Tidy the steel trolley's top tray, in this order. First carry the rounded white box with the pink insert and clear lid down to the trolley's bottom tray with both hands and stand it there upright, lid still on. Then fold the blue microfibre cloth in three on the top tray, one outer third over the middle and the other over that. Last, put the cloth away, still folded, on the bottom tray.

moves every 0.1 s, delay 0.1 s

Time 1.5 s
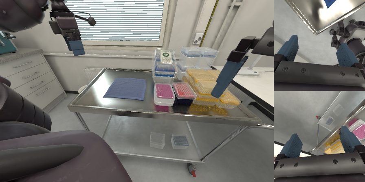C537 R542517269501600500436500577094e613487223 L438521352500600500564500423094e370504308

hold
R499496499e499502502 L499497499
R498489498501500499500e497504503 L498490498501500499500e497502504
R497480498e493501501 L497482498e495500508
R496473498501500499500e489495497 L497475498501500498500e496496512
R497469498501500499500e487490494 L498470498e498491514
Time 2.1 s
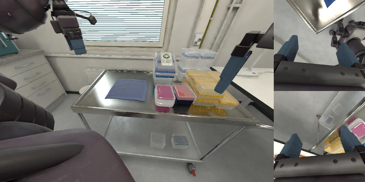C537 R543515270502600501436500577094e614492226 L440520354501600502564500423094e372509311

R499474499e488488491 L500473499e499488513
R501478500e489487489 L501477500e500486511
R501480501e489486489 L500479501e499485509
R500480500e489485488 L500479500e499483507
R500480500e489485488 L501480500e500482507
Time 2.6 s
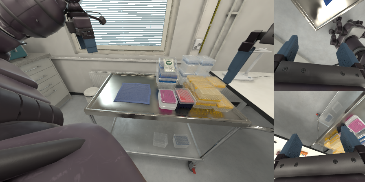C537 R552516277503600502436500577094e617499229 L449521361502600502564500423094e380516325

R502481501e489486488 L502481501500500501500e501482507
R503482502499500501500e489487489 L502481502e502482507
R503485502e490489490 L502483502499500501500e501481506
R503490502499500501500e491492491 L502488502499500501500e500479503
R503497503499500501500e495500496 L503495502499500501500
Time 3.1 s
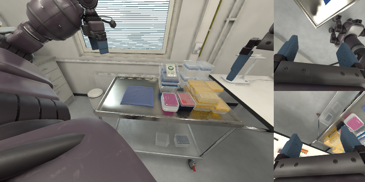C537 R561519285502600501436500577094e620505230 L458524368501600501564500423094e389520335

R502502502e498504500 L502500502500500501500
hold
hold
hold
hold
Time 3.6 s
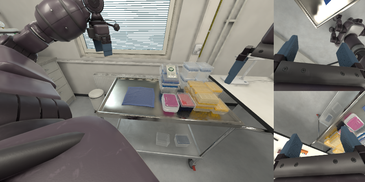C537 R564522287501600500436501577094e621508230 L460526370500600500564500423094e390518337

hold
L501501501
L499502501500500499500e500506501
L499504503e501507502
L499506505499499499500e501507502
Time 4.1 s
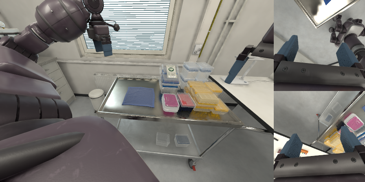C537 R564522287501600500436500577094e621508230 L460527371501600500564500423094e391519337

L499508506498499498500e500508501
L499509507e499512501
L499511508499500498500e500514502
L500514509499499498500e502514503
L501516510498499497500e502516503
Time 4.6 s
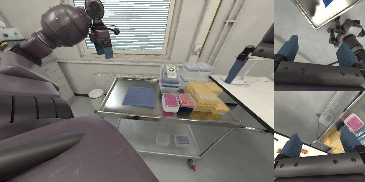C537 R564522287501600500436500577094e621508230 L460532374504600498565496424094e391524338

L502518510498500497500e502518503
L504519511498501497500e503520504
L506522512498501497500e506520506
Re500499500 L508524512497501497500e507522506
L510526512497501497500e508523506
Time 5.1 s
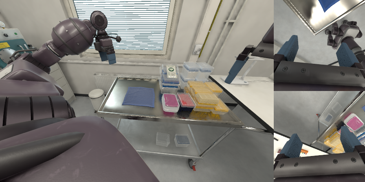C537 R564522287501600500436500577094e621508230 L462542380509599494564490424094e393533340

R500499500 L513526511497502496500e510524507
L517528511497503497500e514526509
L521529510497503497500e518525511
L524530509498504497500e518524510
L527530508498505497500e521524511
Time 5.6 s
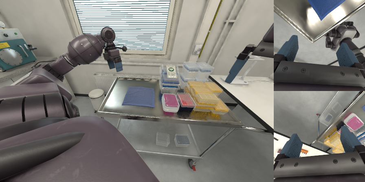C537 R564522287501600500436500577094e621507230 L471556386514598488560482422094e399545344

L532529507498506498500e524523512
L535529505498507498500e527522513
L537528503498507498500e529521513
L540526501498508498500e531519513
L544524499499509499500e533516513
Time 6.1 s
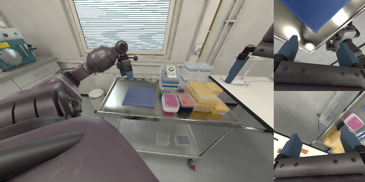C537 R563522287501600500436501577094e621507230 L488571388516597482550477416094e412556351

L545522497500509499500e535514513
L546520496501510500500
L547518495502510500500
L548515493502511500500
L546512490502511500500e537503510
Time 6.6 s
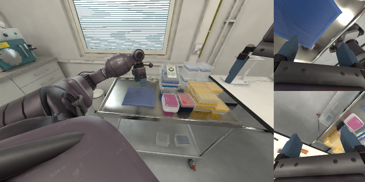C537 R563522287501600500436501577094e620507230 L511581386512597480534477409094e430563357

L545510489503511501500e536499509
L543508489504510501500e535498508
L542507489504510501500e535498507
L540505489505510501500e534496507
L537502489505510501500e532495506
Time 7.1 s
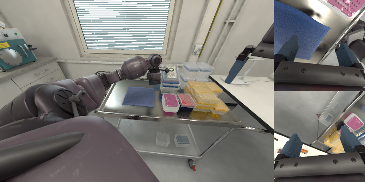C537 R564522287501600500436501577094e621508230 L534586381507598484516483403094e449564362

L534501488505510501500e530494504
L531500489505509501500e528493503
L528500490505508501500e526492503
L525500491505507501500e523493503
L523499493505506501500e521493502
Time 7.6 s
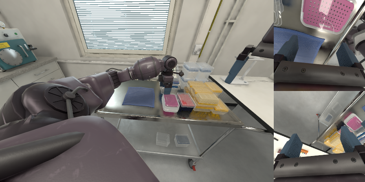C537 R564522287501600500436501577094e621507230 L550587375502600492501492400094e465561364

L519498493504505501500e518493501
L515497493503505501500e515493500
L512498495503504501500e512495500
L510499497502503501500e510496500
L507500498502502500500e506498500
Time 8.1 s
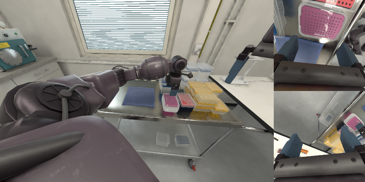C537 R564522287501600500436500577094e621507230 L559586372500600499492499400094e474557365

L504499498501501500500e503498500
hold
L500500500
hold
hold
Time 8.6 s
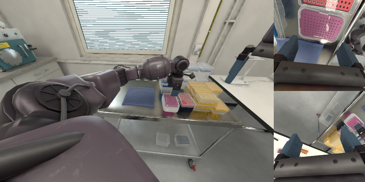C537 R564522287501600500436500577094e621508230 L560586371500600500491500400094e475557365

R503512507501502501492e502498496 L501511500500501500493
R506525515502503501482e503493492 L502524499500501500484
R509536522503504502500e502492493 L503536498500501500500
R510537524503505502472e502501497 L503535499500501500482
R510538524503505502500e502515503 L502530499500501500500
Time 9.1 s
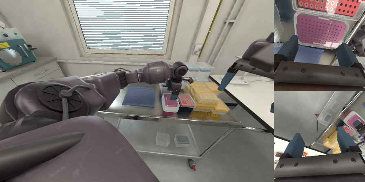C537 R566532293499600503440497580073e621505228 L561596371500600500490500401094e475560364

R510539524504505502490 L502521500
R510541525504505502500 L501514500
R509540524504505502490 L499509500
R509539524503505502500 L496507499500499500500
R510540524503505502490 L493505501500497500500
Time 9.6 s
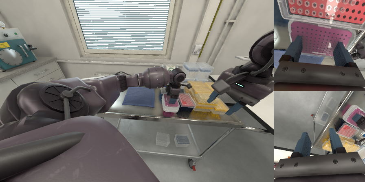C537 R571550305496600508447491584046e622516231 L562603371500600500489500401076e476564362

R510540525503505502500 L488505502500492501500
R510539525504505502490 L485505503500487501500
R509538525504505502500 L482505503500482501500
R509539525503505502491 L482505504500480501500
R507538526503505502500 L483505504500479501500
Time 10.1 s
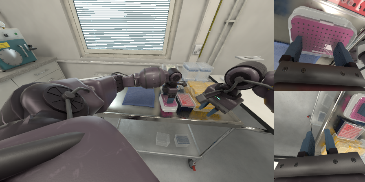C537 R576572319493599515456484588019e620529235 L556603372501600500509500400076e470565363

R504536527503504501493 L485505504500480501500
R498532528503503501500 L487505503500482501500
R492528530502503501500 L489503502500485501492
R486523530 L493494501500491501500
R481517530501501501497 L495484503500497500462
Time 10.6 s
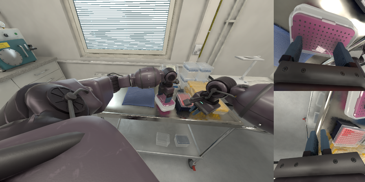C537 R576590333491598519462479590010e613540242 L550603373501600500538499408076e464566362

R477512529 L488483514497500494500
R476510528501501500495 L478490525494501488460
R474510528 L477500535492502485460
R476510527500500500500 L485502539493502485460
R479508523 L495502535494502486467
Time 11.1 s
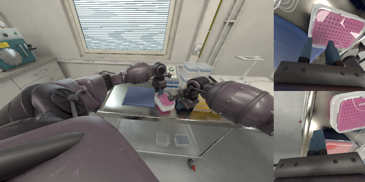C537 R564596347491598519463479590000e600544255 L543598384517598491536486408026e454564362

R483505519 L499501529495501489500
R489502511 L501501517497501493500
L501501507
R501500500 L501501500500500500500
hold
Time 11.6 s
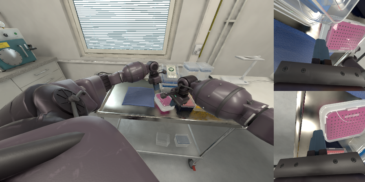C537 R558598354491598519463479590000e589544263 L542599394529594485532476408000e451565362

hold
hold
hold
hold
L501500500
R501501499
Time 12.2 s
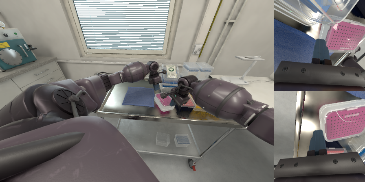C537 R558598354491598519463479590000e589544263 L542599394529595485532476408000e451565362

L501500499
hold
hold
R499505501500504500500 L504505500502503498500
R499511501500507500500 L507512499503506495500
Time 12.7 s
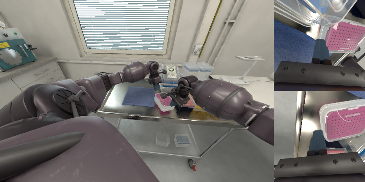C537 R559598353491598520463478590000e590545262 L542599394529595485532476408000e451565362

R498525500500507500500 L507525499503507495500
R499535500501505499500 L505534499503505496500
R499535500 L503534499
R500525501 L501526499
R499512504 L501512497
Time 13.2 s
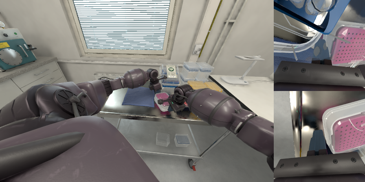C537 R558611354493598521471478593000e587551262 L545612393534593487523478405000e452571359

R497505506 L501505494
R497500507 L502500494
R498500506 L502501494
L502500494
R498500504
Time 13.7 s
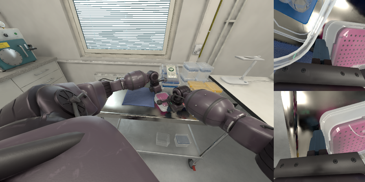C537 R558614356494598520471479593000e583552264 L545614392534593488523479405000e452573358

L502501495
hold
R498499504 L502499495
R495492503 L500492492
R492483501 L498484488
R489472492 L494474479
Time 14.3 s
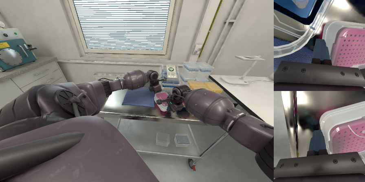C537 R557612355494598520471479593000e582552264 L544612391534593489524480405000e451573358

R487468482501498501500 L492471469498500500500
R489475469501497501500 L491478456498499500500
R490487459502496501500 L492490446498498500500
R491494454502496501500 L492497440498497499500
R491495453502496501500 L493497439498497499500
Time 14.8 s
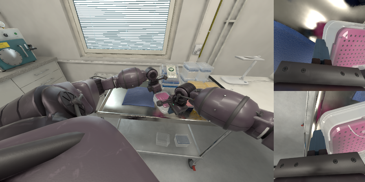C537 R553602340493598520467479592000e596546257 L539603375534594490528480406000e441569358

R490494453501495501500 L492497439498497499500
R490495453501495501500e524502474 L492497438498498499500
R491497454501495501500 L492498439498497499500
R490500454501495501500 L493501439498497499500
R491506456501495501500 L493509440498497499500
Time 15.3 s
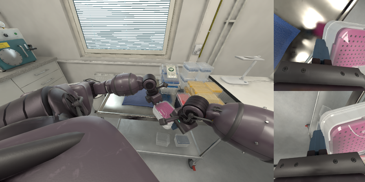C537 R550601317492598519461479590000e611546243 L534601351534594493534481408000e432571354

R491515458502495502500 L494517443498497499500
R493526463502495502500 L495527448498497499500
R493534468502495501500 L496536453498498499500
R494539475501496501500 L498541459498498498500
R494540480501496501500 L499542464498498498500
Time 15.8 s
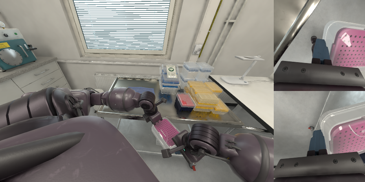C537 R548613293490598519454479586000e618552231 L529614325535594496541481411000e430581348

R495533486 L500534471498499499500
R495524491502497502500 L501525476498499499500
R496512498 L502513484
hold
hold
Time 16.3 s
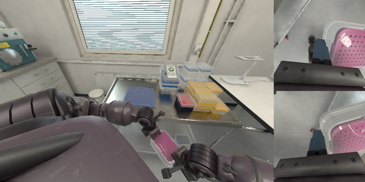C537 R548626285489598518451479585000e619561224 L528627317535594497545481413000e428591339

hold
Le502508493
Le501519482
L504500492e501528471
Le502532465
Le504531463
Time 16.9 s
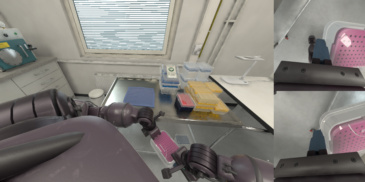C537 R548626285489598518451479585000e619561224 L528627317535594497545481413000e427596333

Le506530462
L504500492497502499500e508528461
Le510527460
Le512526460
R495499506 L504500491e514524459
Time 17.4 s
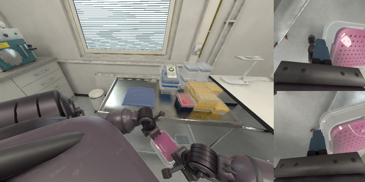C537 R548626285489598518451479585000e619561224 L528627317535594496544480413000e429610316

Le516522459
Le518520458
Le520518459
L505500491e521516459
Le523513459
